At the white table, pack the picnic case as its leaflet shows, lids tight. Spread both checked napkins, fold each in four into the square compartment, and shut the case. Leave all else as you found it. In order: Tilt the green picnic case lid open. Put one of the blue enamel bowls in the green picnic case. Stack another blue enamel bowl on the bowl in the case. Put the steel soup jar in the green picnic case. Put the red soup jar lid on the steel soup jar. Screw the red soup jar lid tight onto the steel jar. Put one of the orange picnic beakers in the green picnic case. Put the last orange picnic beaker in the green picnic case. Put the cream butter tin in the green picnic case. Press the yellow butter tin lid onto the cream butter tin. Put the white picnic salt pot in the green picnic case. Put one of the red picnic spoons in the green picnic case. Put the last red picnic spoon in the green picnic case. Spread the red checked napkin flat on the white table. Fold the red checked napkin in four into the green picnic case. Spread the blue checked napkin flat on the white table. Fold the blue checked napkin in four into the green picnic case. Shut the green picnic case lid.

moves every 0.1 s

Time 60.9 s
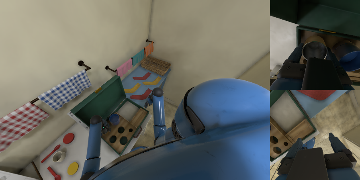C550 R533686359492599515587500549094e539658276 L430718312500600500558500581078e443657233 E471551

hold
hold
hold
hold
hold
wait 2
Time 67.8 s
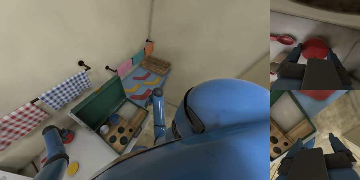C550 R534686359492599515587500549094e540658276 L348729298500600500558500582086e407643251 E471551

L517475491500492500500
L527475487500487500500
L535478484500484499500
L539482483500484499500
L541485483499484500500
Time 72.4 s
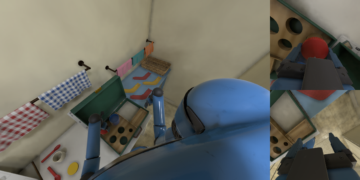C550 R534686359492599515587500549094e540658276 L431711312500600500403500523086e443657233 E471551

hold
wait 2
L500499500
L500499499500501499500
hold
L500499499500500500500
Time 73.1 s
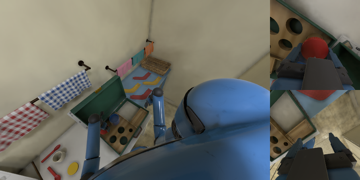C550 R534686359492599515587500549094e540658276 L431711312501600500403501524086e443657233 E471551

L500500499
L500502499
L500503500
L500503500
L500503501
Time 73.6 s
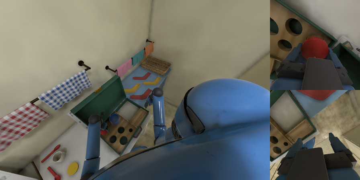C550 R534686359492599515587500549094e540658276 L431712312500600500403500524086e443657233 E471551

L500503500
L500503500
L500503499
L500503500
L500503500
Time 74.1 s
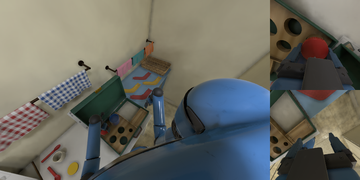C550 R533686359492599515587500549094e539658276 L430714312500600500403500524086e443657233 E471551

hold
L500500500
hold
hold
hold
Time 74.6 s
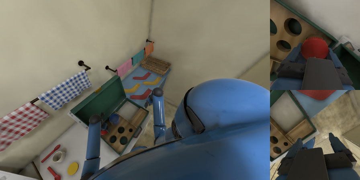C550 R534686359492599515587500549094e540658276 L431714312500600500403500524086e444657233 E471551

hold
hold
L500501500500505500500
L500503500500516500500
L500505500500525499500
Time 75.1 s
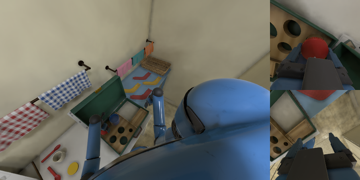C550 R533686359492599515587500549094e539658276 L430714312500600500405500530086e443657233 E471551

L500506500500529499500
L500507500500530500500
L501507500499530500500
L501507500499530500500
L501507499500530499500
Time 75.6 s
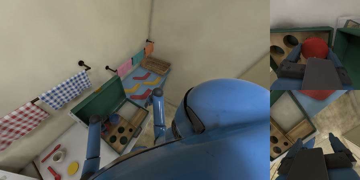C550 R533686359492599515587500549094e539658276 L430714313500600500438500579086e443657234 E471551

L501507499500530500500
L501507499499530500500
L501507499499530500500
L501507499500530500500
L501507499499530500500
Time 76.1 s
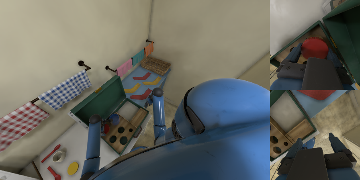C550 R533686359492599515587500549094e539658276 L430714313500600500485500599086e443657234 E471551

L501507498499530500500
L501507498500529500500
L501507498499529500500
L501507498499530500500
L501508498500530500500
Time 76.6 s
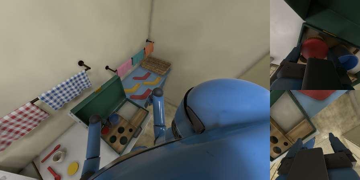C550 R533686359492599515587500549094e539658276 L430714313500600500545500590086e443657234 E471551

L501508498499530500500
L501507498499530500500
L501507497500530500500
L501508497500530500500
L500508497499530500500
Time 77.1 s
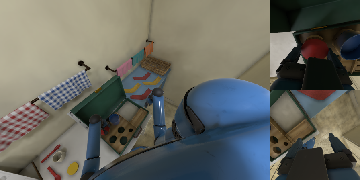C550 R533686359492599515587500549094e539658276 L430715313500600500586500552086e443657234 E471551

L500508497499530500500
L500508497500530500500
L500508497500530500500
L500507497499530501500
L500507497499529501500
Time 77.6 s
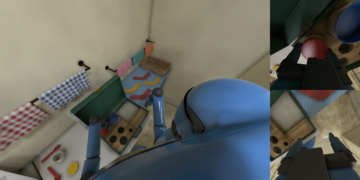C550 R533686359492599515587500549094e539658276 L430715313500600500600500497086e443657234 E471551

L499508497500529500500
L499508497500530501500
L499508497500530501500
L499508497500530501500
L499507497500530501500
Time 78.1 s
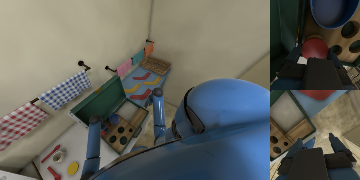C550 R533686359492599515587500549094e539658276 L430715313500600501586500449086e443657234 E471551

L499508497500529501500
L498508497500525501500
L498508498500514501500
hold
hold
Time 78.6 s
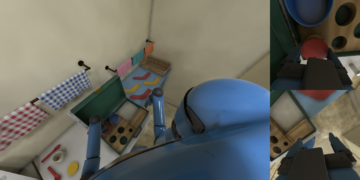C550 R533686359492599515587500549094e539658276 L430715313500600500560500420086e443657234 E471551

L499500501500500500500
hold
hold
hold
hold
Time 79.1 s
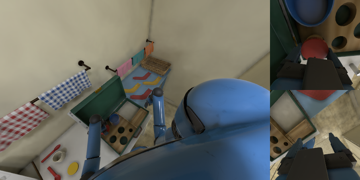C550 R534686359492599515587500549094e540658276 L431715313501600500560500420086e443657234 E471551

L500499500
hold
hold
hold
L500500500500500500510
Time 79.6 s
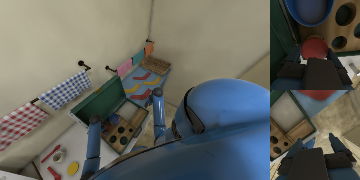C550 R534686359492599515587500549094e540658276 L431715313501600500560500420086e443657234 E471551

hold
hold
hold
hold
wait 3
L500500499
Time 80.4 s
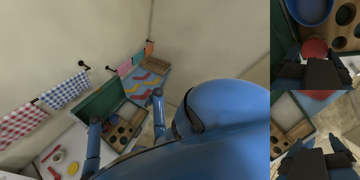C550 R533686359492599515587500549094e539658276 L431715313501600500560500420094e443657234 E471551

L500500499500500501500
hold
hold
L499503498500480500500
L499507496500460500500
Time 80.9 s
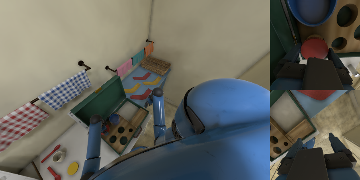C550 R534686359492599515587500549094e539658276 L431715313500600500563500422094e443657233 E471551

L499505497500454500500
L499501499500453500500
L500500500500453500500
L500500500500453500500
L500500500500453500500
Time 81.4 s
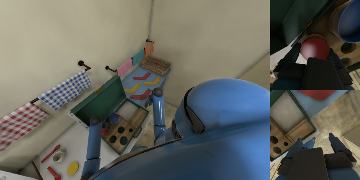C550 R534686359492599515587500549094e540658276 L430717311500600500600500510094e444657233 E471551

L500500500500453500500
L500500500500453500500
L500499500500454500500
L500499500500454500500
L500500500500453500500
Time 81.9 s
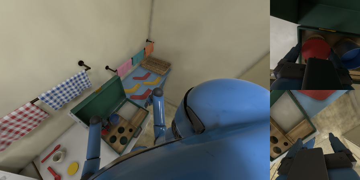C550 R534686359492599515587500549094e539658276 L430717312500600499554501584094e443657233 E471551

L500500499500453500500
L500500499500453500500
L500500499500453500500
L500500499500453500500
L500500500500453500500
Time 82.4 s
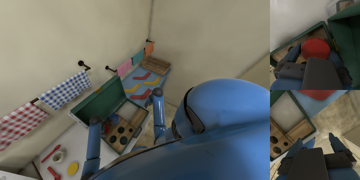C550 R533686359492599515587500549094e539658276 L431717311500600500467500594094e443657233 E471551

L500500500500453500500
L500500500500453500500
L500500500500457500500
L500500500500474500500
L500500500500491500500
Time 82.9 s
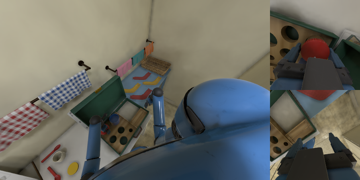C550 R533686359492599515587500549094e539658276 L430717312500600500410501544094e443657233 E471551

hold
hold
L500497500
L500495501
L500496501
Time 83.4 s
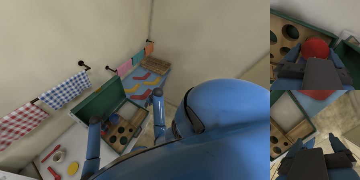C550 R534686359492599515587500549094e540658276 L430716312500600500410500543094e443657233 E471551

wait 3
L500500500500500500460
L500500500500500500460
L500500500500500500460
L500500500500500500460
L500500500500500500490
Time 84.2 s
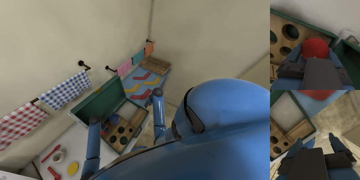C550 R534686359492599515587500549094e540658276 L430715312501600500410501543086e443657233 E471551

L500500500500500500490
L501500500500500500490
hold
hold
L500500499
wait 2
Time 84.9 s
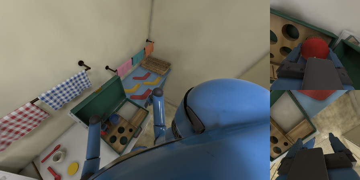C550 R534686359492599515587500549094e540658276 L430715312501600500410501543086e443657233 E471551

L500500500500501500500
L500503500500508500500
L500505500500515500500
L500508499500517500500
L500510499500518500500
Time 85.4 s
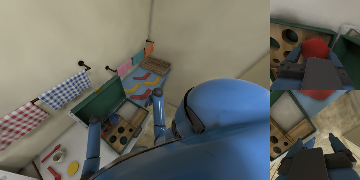C550 R533686359492599515587500549094e539658277 L430716313500600500421501561086e443657234 E471551

L500512499500518500500
L500512499500518500500
L500513499500518500500
L501513499500519500500
L501513499500519500500
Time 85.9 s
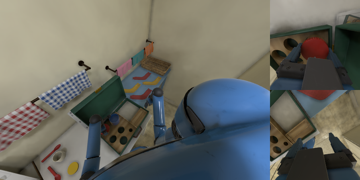C550 R533686359492599515587500549094e539658277 L430716313500600500446500584086e443657235 E471551

L501513499500518500500
L501513499500518500500
L501513499500518500500
L501513499500518500500
L501513498500519500500
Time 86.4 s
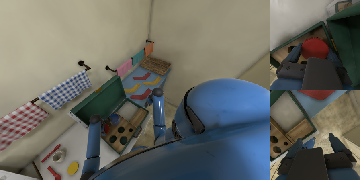C550 R533686359492599515587500549094e539658277 L430716313500600500477500597086e443657235 E471551

L501513498500519500500
L501513498500518500500
L501513498500518500500
L501513498500518500500
L501513498500518500500
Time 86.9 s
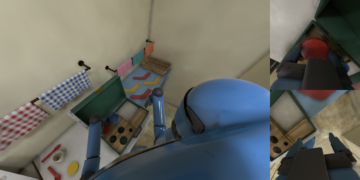C550 R533686359492599515587500549094e539658277 L430716313500600500511500599086e443657235 E471551

L501513498500519500500
L501513498500519500500
L501513498500518500500
L501513498500518500500
L501513498500518500500
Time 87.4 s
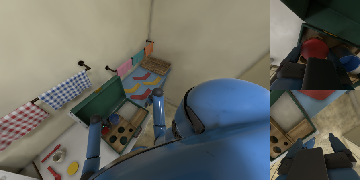C550 R533686359492599515587500549094e539658277 L430716313499600500544500590086e443657235 E471551

L501513498500518500500
L501513498500519500500
L501513498500519500500
L501513497500517499500
L500513497499510499500
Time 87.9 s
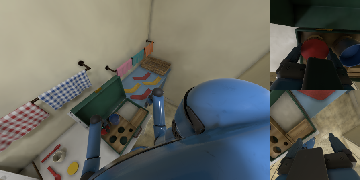C550 R533686359492599515587500549094e539658277 L430716313499600500570500571086e443657235 E471551

L500513497499504500500
hold
hold
L501514497499504499500
L501514497499511499500
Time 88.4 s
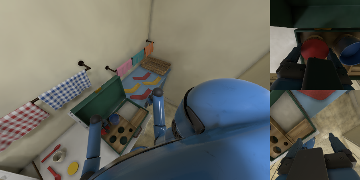C550 R533686359492599515587500549094e539658277 L430716313499600500574500567086e443657235 E471551

L500514497499516500500
L500513497499517500500
L500513497499518499500
L500514497499518500500
L500514497499517500500
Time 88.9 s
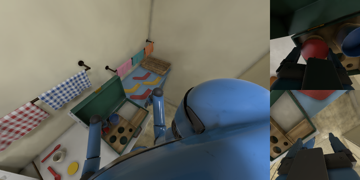C550 R533686359492599515587500549094e539658277 L430716313499600500592501540086e443657235 E471551

L500513497499517499500
L500513497499518500500
L500514497499518500500
L500513497499518500500
L500513497499518500500
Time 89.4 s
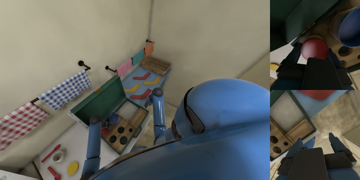C550 R533686359492599515587500549094e539658277 L430716313499600501600501509086e443657234 E471551

L500514497499518500500
L500514497499519500500
L499513497499518500500
L499513497499513500500
L499514497499508500500
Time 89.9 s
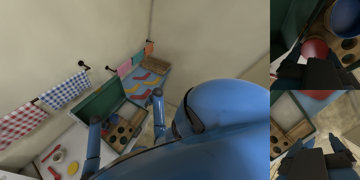C550 R533686359492599515587500549094e539658277 L430716313500600501599500485086e443657234 E471551

L499514497499508500500
L499514497499509500500
L499514497499509500500
L499514497499508500500
L499514497499508500500
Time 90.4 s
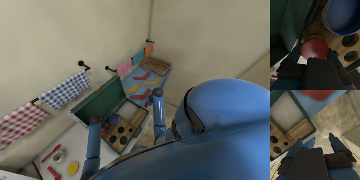C550 R533686359492599515587500549094e539658277 L430716313500600501597500475086e443657234 E471551

L499514497499509500500
L499514497499509500500
L499514497499509500500
L499514497499509500500
L499513497499508500500
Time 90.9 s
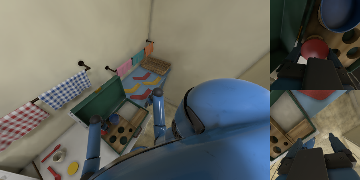C550 R533686359492599515587500549094e539658277 L430716313500600501593500463086e443657234 E471551

L499513497499508500500
L499513497499509501500
L499514497499509501500
L499514497499508500500
L499514497499508500500
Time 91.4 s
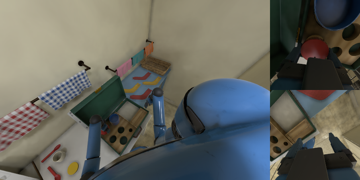C550 R533686359492599515587500549094e539658277 L430716313500600501589500454086e443657234 E471551

L499514497499511500500
L499514497499516500500
L499514497499519501500
L498514497499519501500
L498513497499519500500
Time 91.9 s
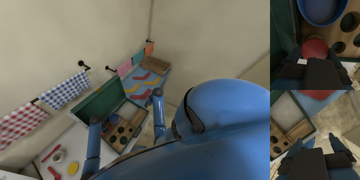C550 R533686359492599515587500549094e539658277 L430716313500600501574501433086e443657234 E471551

L499513497499519500500
L499514497499515500500
hold
hold
hold
L499515498499504500500
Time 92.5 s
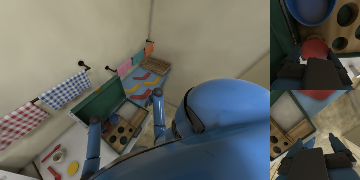C550 R533686359492599515587500549094e539658277 L430716313500600501562501421086e443657234 E471551

L499517498499506500500
L499518498499508500500
L499518498499508500500
L499519498499508500500
L499519498499508500500
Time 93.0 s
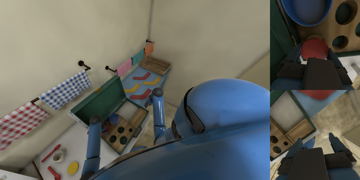C550 R533686360492598515587500549094e539658277 L430716314500600501556501417087e442657235 E471551

L499519498500508500500
L499518498500507500500
L499517498499506500500
L499517498499506500500
L499518498
